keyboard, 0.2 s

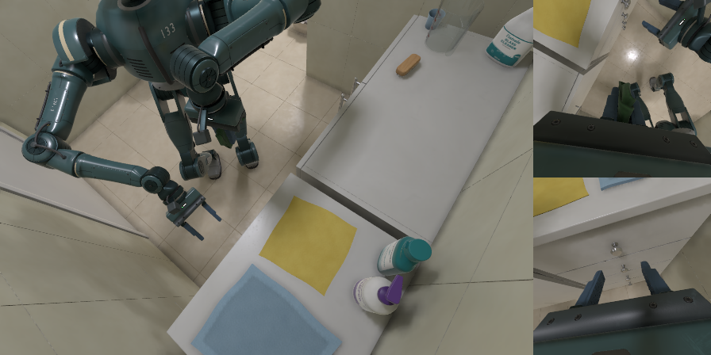R -271 759 178, 56 66 -50, -66 -1 -75, 65. L -155 512 335, 1 100 0, -95 1 31, 13. Base. Camera 878, -11 91 40, 99 12 0

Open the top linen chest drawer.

R> d25 f27 s20 k1 q1 l1 x2 L> i1 e21 x5
